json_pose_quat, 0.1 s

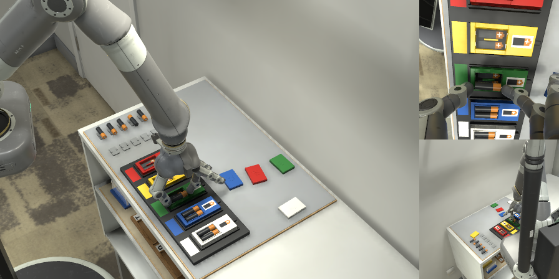R 496 -138 60, 2 1 -100, 95 30 2, 51, tips 0 -41 176, 30 112 168, 0 33 177, -30 115 166. Base. Camera 299 -1163 1248, 19 70 -69, 96 -29 -2
{"arm": {"position": [0.496, -0.138, 0.060], "rotation": [0.004, 0.592, 0.806, 0.007], "gripper": 0.051, "thumb": [0.000, -0.041, 0.176], "index": [0.030, 0.112, 0.168], "middle": [0.000, 0.033, 0.177], "ring": [-0.030, 0.115, 0.166]}, "base": [0.000, 0.000, 0.000]}

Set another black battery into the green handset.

{"arm": {"position": [0.496, -0.138, 0.059], "rotation": [0.003, 0.592, 0.806, 0.005], "gripper": 0.057, "thumb": [0.000, -0.042, 0.176], "index": [0.030, 0.113, 0.167], "middle": [0.000, 0.039, 0.178], "ring": [-0.030, 0.114, 0.166]}}
